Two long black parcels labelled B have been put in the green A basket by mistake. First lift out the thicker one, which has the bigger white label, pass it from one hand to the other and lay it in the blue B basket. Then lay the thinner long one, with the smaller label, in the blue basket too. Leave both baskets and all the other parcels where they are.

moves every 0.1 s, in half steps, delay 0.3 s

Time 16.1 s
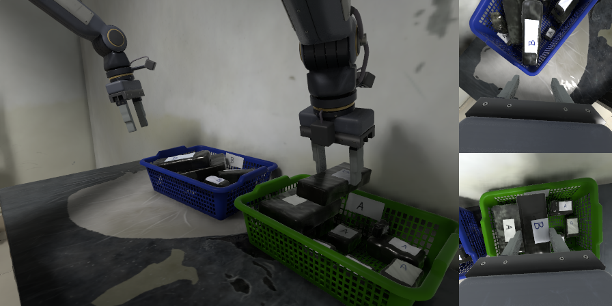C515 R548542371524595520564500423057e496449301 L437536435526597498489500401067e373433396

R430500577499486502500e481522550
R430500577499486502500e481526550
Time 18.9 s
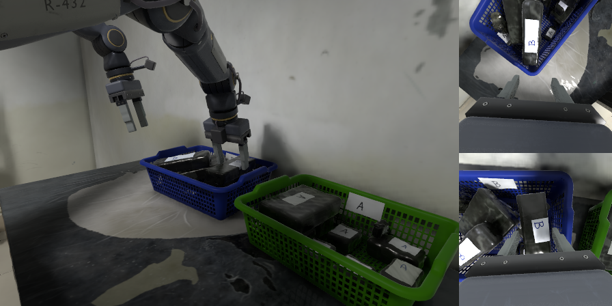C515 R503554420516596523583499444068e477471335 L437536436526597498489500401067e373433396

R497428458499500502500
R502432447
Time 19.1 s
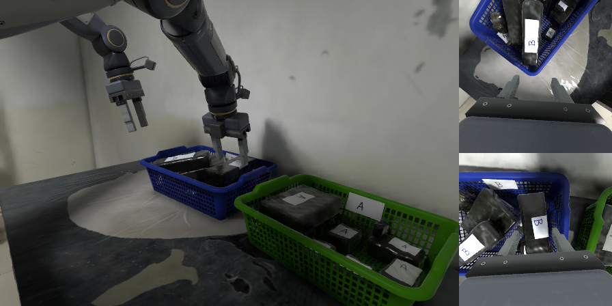C515 R502548418517596523583499444068e477466333 L437536436526597498489500401067e373433396

R505432442e518440448
R504440444499500502500
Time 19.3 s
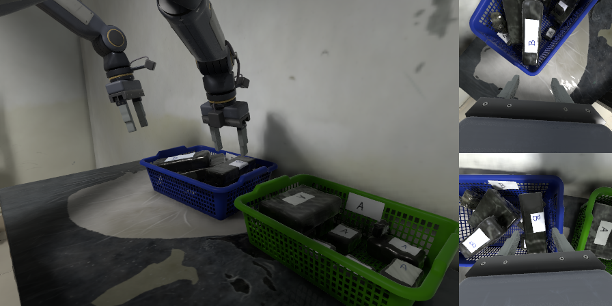C515 R502543415516596522583499444068e478459329 L437536436526597498489500401067e373433396

R503450453
R501460463499500502500
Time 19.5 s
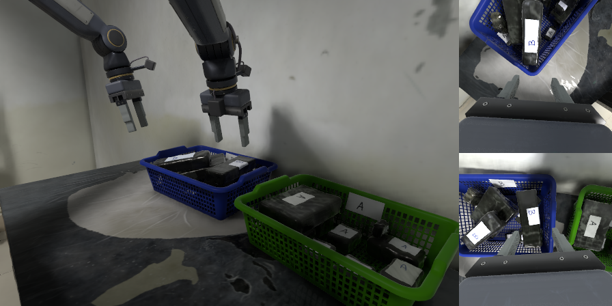C515 R503536409516596522583499444068e480452323 L437536436526597498489500401067e373433396

R501476479
R501492491499500502500
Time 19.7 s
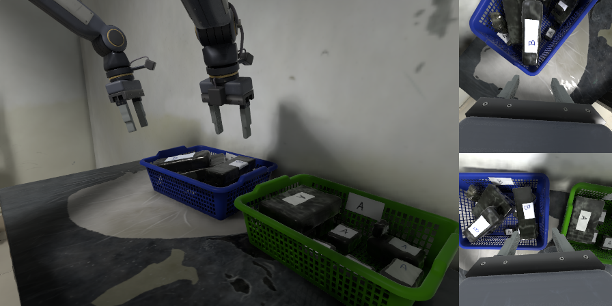C515 R503530404515596522583500444068e481447318 L437536435526597498489500401067e373433396

hold
hold
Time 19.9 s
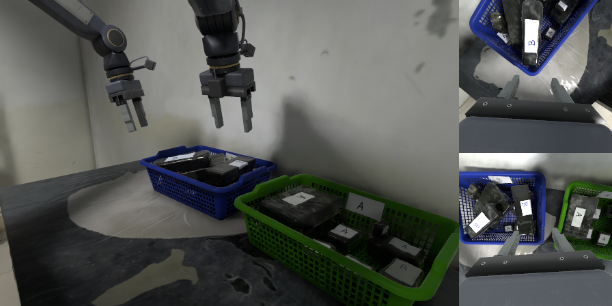C515 R503527402515596522583500444068e481445316 L437536435526597498489500401067e373433396

hold
hold
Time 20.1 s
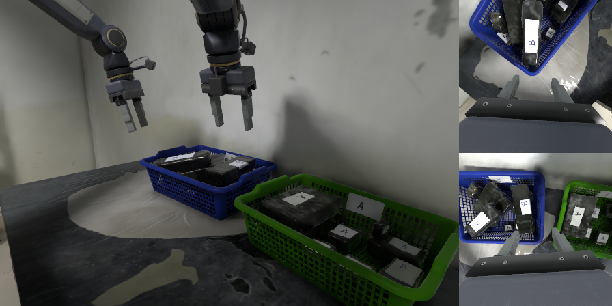C515 R503527402514597521583500444068e481445316 L437536436526597498489500401067e373433396

R499498497
hold
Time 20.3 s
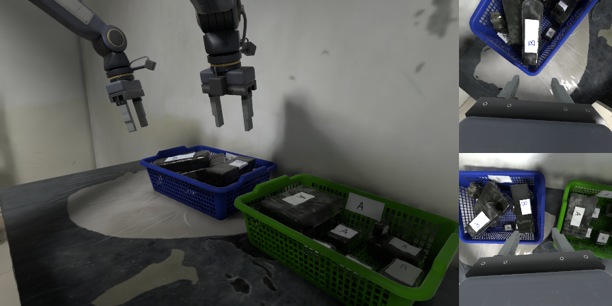C515 R503527402514597521583500444068e481445316 L437536436526597498489500401067e373433396

hold
hold
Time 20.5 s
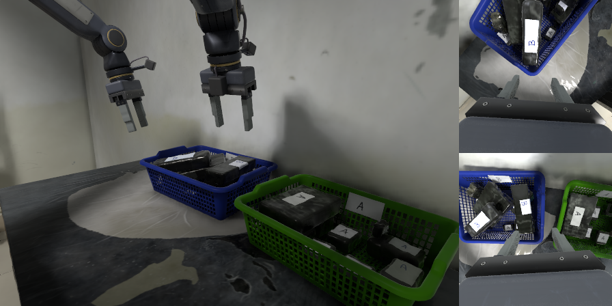C515 R503527402514597521583500444068e481445316 L437536436526597498489500401067e373433396

hold
hold
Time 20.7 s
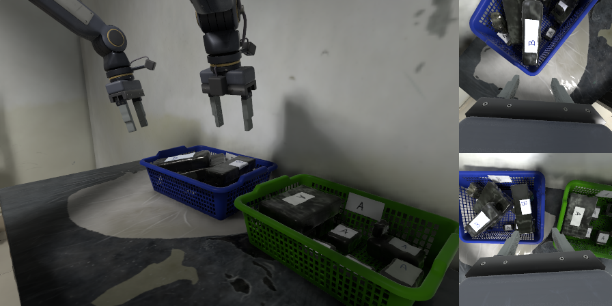C515 R503527402514597521583500444068e481445316 L437536436526597498489500401067e373433396

hold
